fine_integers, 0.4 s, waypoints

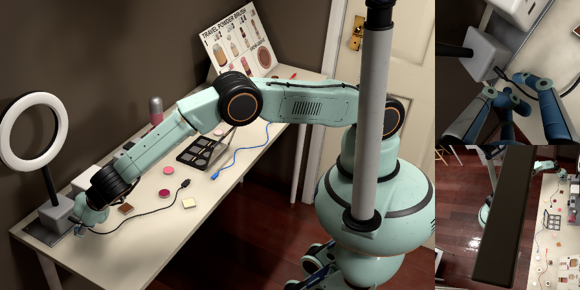R 567 505 180, 58 2 -81, -81 -5 -58, 28, tips 0 28 102, 17 9 146, -17 9 146. Base. Camera -201 1034 1084, 42 -68 -60, -85 -53 0
56709,50531,18039,-19096,18111,-5928,2829,0,2810,10220,1657,930,14643,-1685,947,14643,0,0,0

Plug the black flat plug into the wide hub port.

54200,48514,20370,-18253,19533,-6008,2798,0,2804,10255,1672,935,14649,-1668,950,14647,35,0,-11
